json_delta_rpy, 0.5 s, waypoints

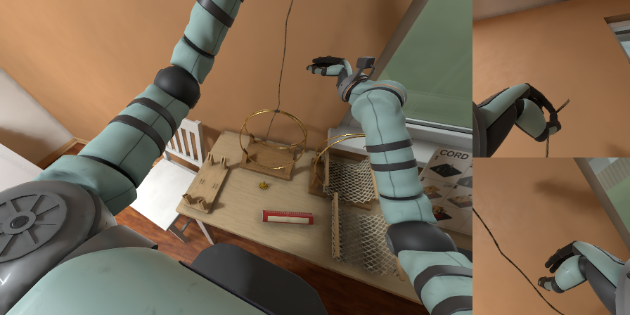R 620 36 1264, 25 96 -10, 97 -24 9, 19, tips 13 24 105, 17 55 105, 3 55 106. L 660 118 1555, 86 -46 -19, -43 -48 -77, 0, tips 15 -33 91, 16 -43 92, 5 -38 53. Base. Head 24 49. Camera 86 32 1465, 57 27 -78, 40 -91 -2

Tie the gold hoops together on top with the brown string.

{"right": {"position": {"x": 22.5, "y": 26.9, "z": 1.1}, "rotation": {"roll": 0.0, "pitch": 0.0, "yaw": -0.2}, "grip": 0.23, "thumb": {"thumb_x": -0.1, "thumb_y": 0.1, "thumb_z": 0.0}, "index": {"index_x": 0.0, "index_y": -0.5, "index_z": 0.4}, "middle": {"middle_x": 0.0, "middle_y": -0.7, "middle_z": -0.5}}, "left": {"position": {"x": -8.5, "y": 1.4, "z": 0.2}, "rotation": {"roll": -0.3, "pitch": 0.1, "yaw": -1.1}, "thumb": {"thumb_x": 1.0, "thumb_y": -7.5, "thumb_z": -4.3}, "index": {"index_x": 1.6, "index_y": 7.2, "index_z": -4.4}, "middle": {"middle_x": 0.0, "middle_y": 0.0, "middle_z": -0.1}}}
